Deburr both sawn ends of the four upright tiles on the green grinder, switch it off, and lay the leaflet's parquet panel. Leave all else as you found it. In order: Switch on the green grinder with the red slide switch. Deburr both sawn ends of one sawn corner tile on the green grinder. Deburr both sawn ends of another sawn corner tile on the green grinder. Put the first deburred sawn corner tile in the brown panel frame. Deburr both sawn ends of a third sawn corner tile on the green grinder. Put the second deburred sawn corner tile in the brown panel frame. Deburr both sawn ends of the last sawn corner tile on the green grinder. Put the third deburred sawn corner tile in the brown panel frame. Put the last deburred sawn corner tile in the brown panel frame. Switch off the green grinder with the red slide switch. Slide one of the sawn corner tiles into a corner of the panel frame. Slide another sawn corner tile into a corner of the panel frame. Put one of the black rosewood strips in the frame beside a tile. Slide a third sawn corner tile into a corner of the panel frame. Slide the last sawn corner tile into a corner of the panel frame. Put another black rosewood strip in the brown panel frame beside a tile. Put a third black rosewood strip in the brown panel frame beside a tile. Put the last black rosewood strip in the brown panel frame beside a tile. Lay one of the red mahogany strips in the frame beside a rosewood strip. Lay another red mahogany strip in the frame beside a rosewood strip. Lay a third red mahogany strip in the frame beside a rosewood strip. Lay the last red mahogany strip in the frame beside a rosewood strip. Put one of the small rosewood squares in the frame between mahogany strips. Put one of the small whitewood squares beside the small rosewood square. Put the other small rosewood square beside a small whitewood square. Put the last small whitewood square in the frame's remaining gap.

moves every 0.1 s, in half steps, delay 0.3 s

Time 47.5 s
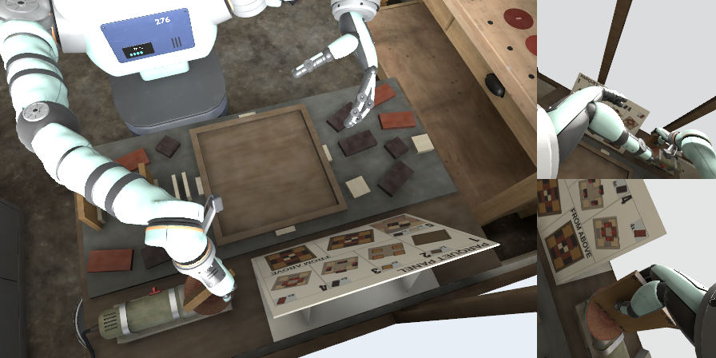C565 R481666276482598509565518426009t513529604i521551605m505551605e412624331 L522597328435544438425471559081t513510603i520411604m505411605e560611426

R496498504
R494498503
R494498503
R496498504
R496498504
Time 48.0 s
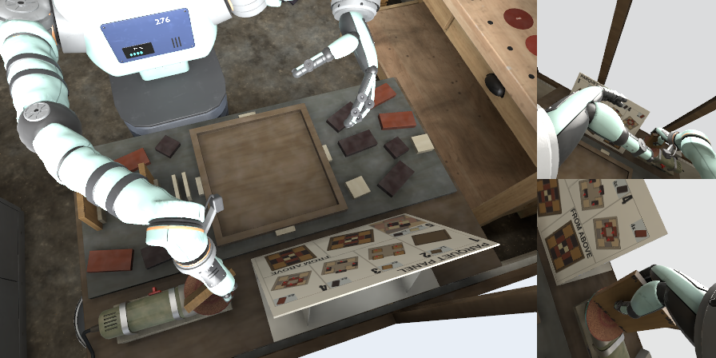C565 R481667276482598509565518427009t513529604i521551605m505551605e412625331 L523597328434543438425471559081t513510603i520411604m505411605e560611426

R496498504
R496498504
R496498504
hold
hold
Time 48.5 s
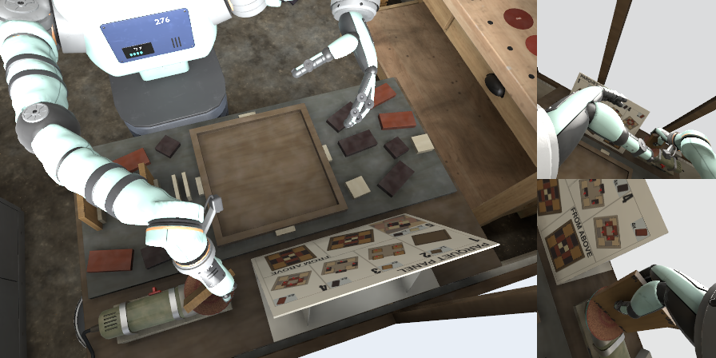C565 R481667276482598509565518427009t513529604i521551605m505551605e412625330 L523597328434543438425471559081t513510603i520411604m505411605e560611426

R497498503
R497500503
hold
hold
hold
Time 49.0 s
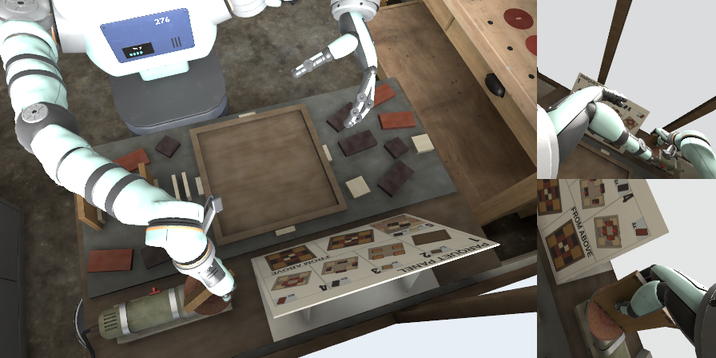C565 R481667276482598509565518427009t513529604i521551605m505551605e412625330 L522597328435543438425471559081t513510603i520411604m505411605e560611426

R494500503
hold
hold
hold
hold
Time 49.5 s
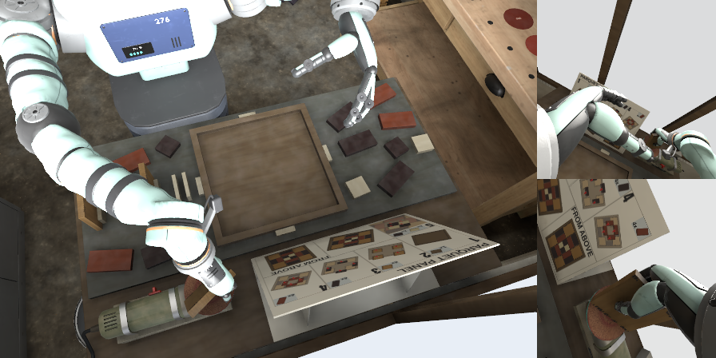C565 R481668276482598509565518427009t511529604i521550605m505552605e412625330 L522597328434543438425471559081t513510603i520411604m505411605e560611426

hold
hold
R497496503
R497492503497500497500t505514495m500490495
R494488505488500489500
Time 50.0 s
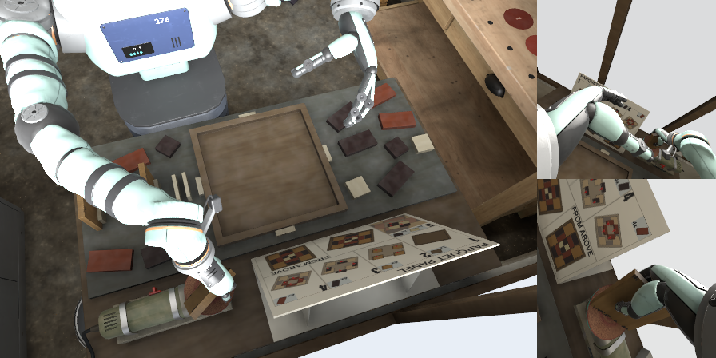C565 R481668276482598509565518427009t511529604i520550605m505552606e412625330 L522597328435543438425471559081t513510603i520411604m505411605e560611426

R490486507479500479500
R485486511473498473500
R485488513471498470500
R485490513472500469500
R488492513473498470500
